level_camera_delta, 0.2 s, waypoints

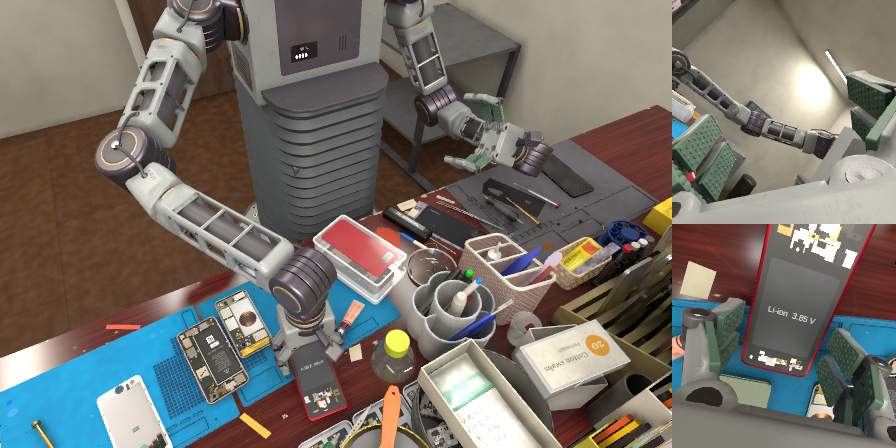R -45 733 352, -1 100 3, -93 0 -36, 82. L 251 489 692, -82 -51 -27, 27 -75 61, 112. Camera 1505, 1 74 67, 100 -1 0

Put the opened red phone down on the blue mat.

R499477501499500499500 L500500500
